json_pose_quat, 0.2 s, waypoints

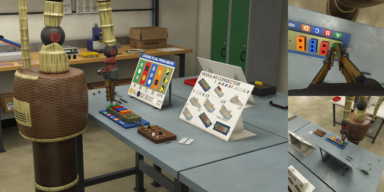R 331 -121 97, -1 0 -100, 0 100 0, 9. Base. Camera -1179 -1857 725, 69 67 -26, 70 -72 0
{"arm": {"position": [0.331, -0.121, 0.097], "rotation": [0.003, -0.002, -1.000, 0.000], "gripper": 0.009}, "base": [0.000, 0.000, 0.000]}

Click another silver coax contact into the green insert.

{"arm": {"rotation": [0.004, -0.001, -1.000, 0.000], "gripper": 0.000}}
